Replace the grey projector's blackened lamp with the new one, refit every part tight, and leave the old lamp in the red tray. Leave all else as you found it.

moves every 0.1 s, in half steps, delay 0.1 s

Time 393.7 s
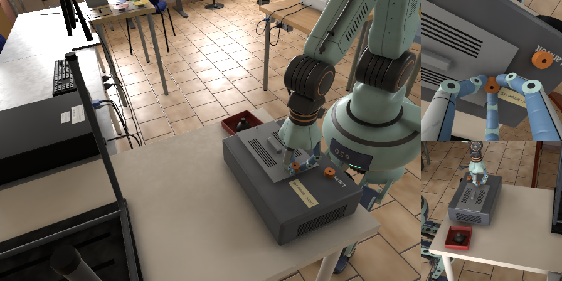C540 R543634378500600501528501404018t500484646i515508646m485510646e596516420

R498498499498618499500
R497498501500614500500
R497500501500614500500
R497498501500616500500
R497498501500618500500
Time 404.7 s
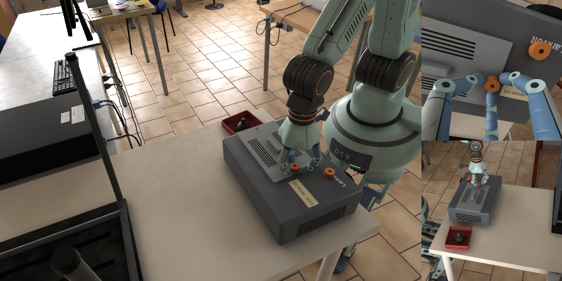C540 R543634378500600500522500402029t500477646i520511647m480511647e596516420

R500500500502384501500
R502500501500384500500
R502500501500386500500
R500500500500392500500t500504500i495497500m505498500
R498500499500414500500
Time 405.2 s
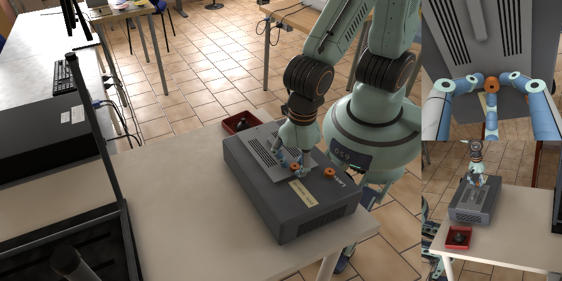C540 R543634378500600501597500476029t500477646i520511647m480511647e596516420

R500500500500442500500t500504501i495497500m505498500
R500500500500468500500t500504500i494497499m501500499
Rt500505500i499499499m501500499
R500500500500504500500t500503499i495497498m506497498
R500500500500520500500t500508496i489493494m513493494
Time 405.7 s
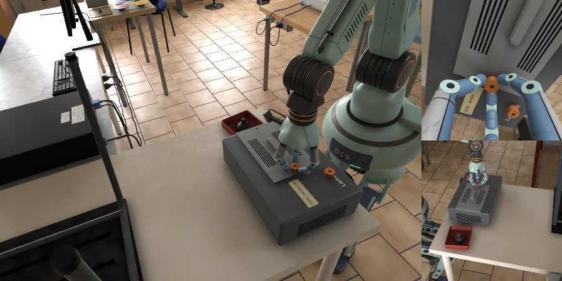C540 R543634378500600501597500524021t500482647i515509648m482510647e596516420

R500500500500548500500t500510494i484490491m517490491
R500500500500576500500m515491492
R500500500500598500500t500510495
R499500502500610500500t500512494i482491490m516491491
R499500502500614500500t500513494i480490489m518490490
